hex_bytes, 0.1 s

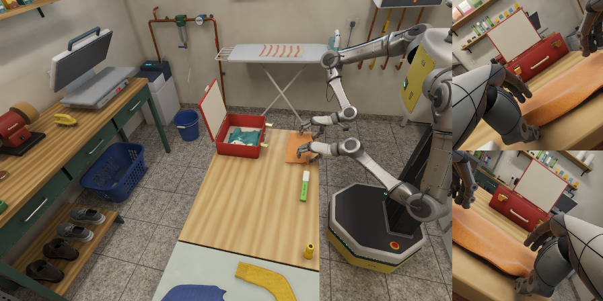R 372 903 1060, -45 89 2, -87 -45 19, 61, tips 13 14 133, 25 92 135, 6 91 135, -11 90 132. L 322 903 895, -39 89 23, 83 45 -34, 53, tips 13 -16 134, 25 -86 135, 7 -85 135, -12 -86 131. Base. Camera 934, -7 67 74, 99 10 0

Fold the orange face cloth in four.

8038007C98298057F754480080080080080080080080080080080080080A7FC7CD7D47FA801799800800800800800800800800800800800800800800800
